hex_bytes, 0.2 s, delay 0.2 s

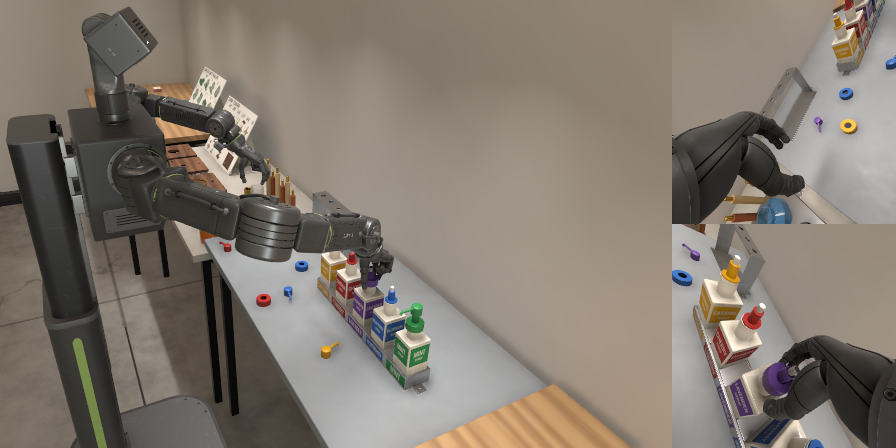R 110 676 1034, -1 100 -2, 54 2 84, 45, tips 13 10 104, 20 68 105, 6 68 105, -9 34 55, -18 33 49. L -239 625 1510, 0 100 0, -100 0 3, 45, tips 12 -11 104, 20 -68 105, 5 -68 106, -8 -34 55, -18 -33 50. Base. Camera 829, 2 45 89, 100 -4 0

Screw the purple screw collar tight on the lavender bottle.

80680A7FA80580332370A80080080080080080080080080080080080080580080E80080080080080080070F800800800800800800800800800800800800800800800800800800
